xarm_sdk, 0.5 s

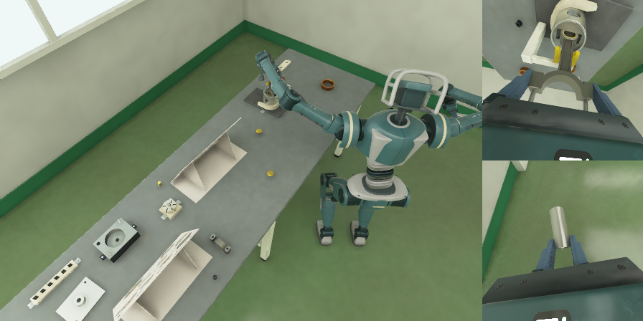R 355 -534 64, -15 -61 -78, -97 23 0, 28. L 481 568 245, 43 -31 -85, 58 81 0, 108. Base. Camera -989 689 1409, 59 3 -81, 3 -100 -1
right.set_servo_cartesian([354.6, -534.0, 64.1, -180.0, -38.8, -103.6])
right.set_gripper_position(218)
left.set_servo_cartesian([481.4, 568.0, 245.2, -179.9, 32.0, 144.5])
left.set_gripper_position(834)
base.move(0.0, 0.0, 0.0)

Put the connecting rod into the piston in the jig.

right.set_servo_cartesian([354.3, -534.0, 64.9, -179.9, -39.0, -103.6])
right.set_gripper_position(146)
left.set_servo_cartesian([479.9, 568.2, 215.2, -179.8, 32.2, 144.6])
left.set_gripper_position(757)
